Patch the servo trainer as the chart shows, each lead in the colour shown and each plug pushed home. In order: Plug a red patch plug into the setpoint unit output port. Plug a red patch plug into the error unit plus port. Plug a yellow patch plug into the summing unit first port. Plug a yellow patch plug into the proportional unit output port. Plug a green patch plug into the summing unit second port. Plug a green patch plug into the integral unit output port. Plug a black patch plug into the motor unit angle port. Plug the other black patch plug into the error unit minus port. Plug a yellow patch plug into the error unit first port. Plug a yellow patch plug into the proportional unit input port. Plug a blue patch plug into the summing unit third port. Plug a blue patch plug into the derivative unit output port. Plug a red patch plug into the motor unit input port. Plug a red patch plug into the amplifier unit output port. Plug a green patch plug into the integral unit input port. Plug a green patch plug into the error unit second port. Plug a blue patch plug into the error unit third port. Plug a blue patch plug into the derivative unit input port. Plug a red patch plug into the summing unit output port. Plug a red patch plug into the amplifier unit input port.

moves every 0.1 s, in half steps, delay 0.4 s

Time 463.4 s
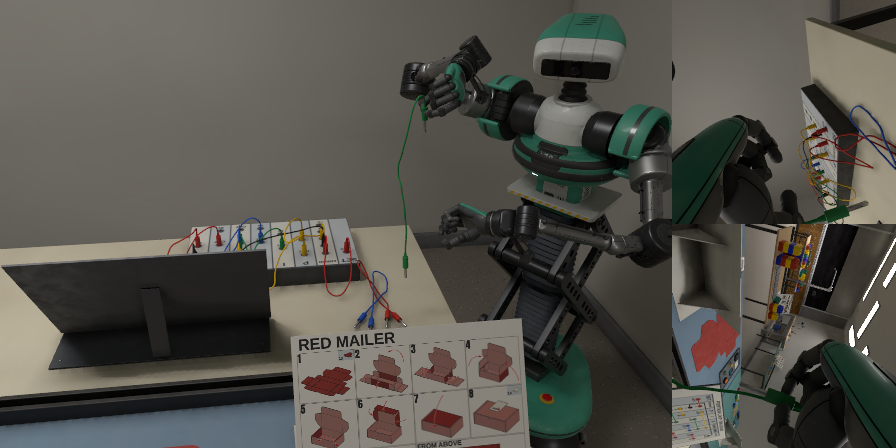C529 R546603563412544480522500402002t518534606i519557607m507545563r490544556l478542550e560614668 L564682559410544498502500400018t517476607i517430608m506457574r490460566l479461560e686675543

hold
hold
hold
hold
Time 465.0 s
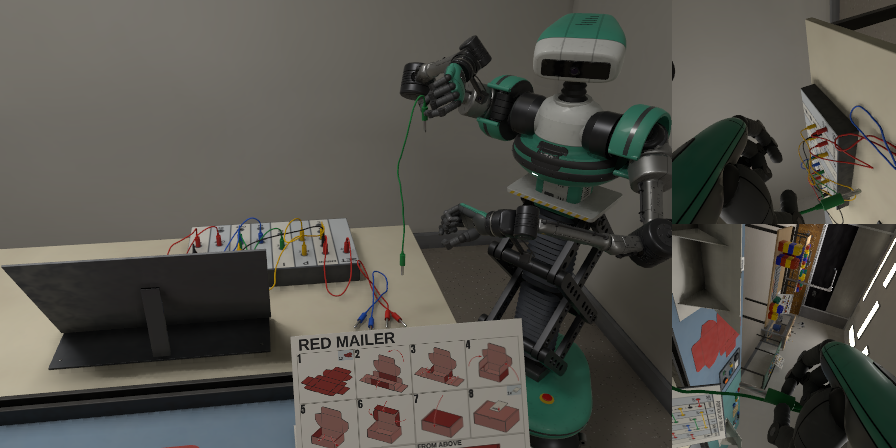C529 R546603563412544480522500402002t518534606i519557607m507545563r490544556l478542550e560614668 L564682559410544498502500400018t517476607i517430608m506457574r490460566l479461560e686675543

hold
hold
hold
hold
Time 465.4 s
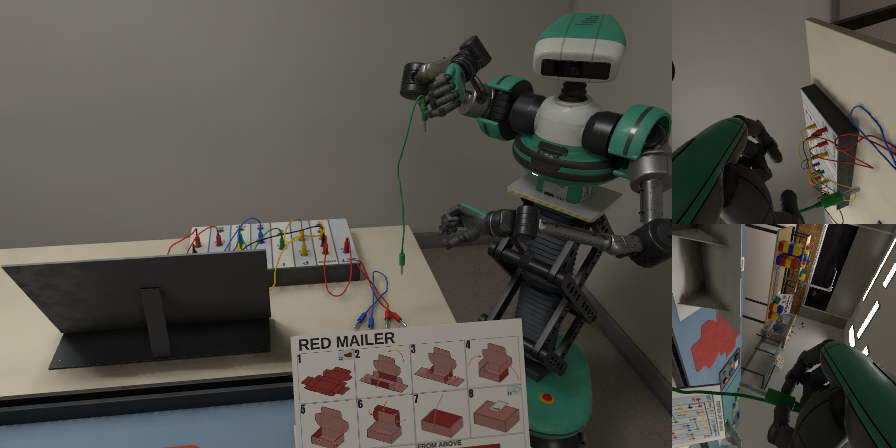C529 R546603563412544480522500402002t518534606i519557607m507545563r490544556l478542550e560614668 L564682559410544498502500400018t517476607i517430608m506457574r490460566l479461560e686675543

hold
hold
hold
hold
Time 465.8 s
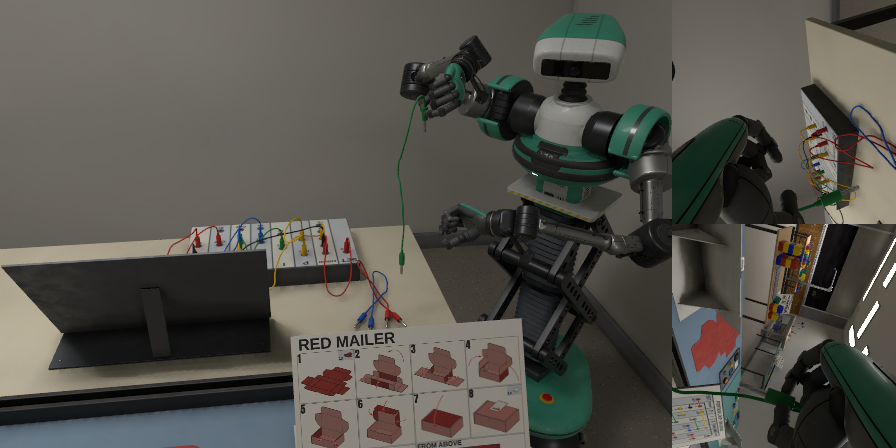C529 R546603563412544480522500402002t518534606i519557607m507545563r490544556l478542550e560614668 L564682559410544498502500400018t517476607i517430608m506457574r490460566l479461560e686675543

hold
L492500500500494500500t500501500i500499500
L483500500500486500500t499506500i499494500
L476500502499476499500t499506500e498490496
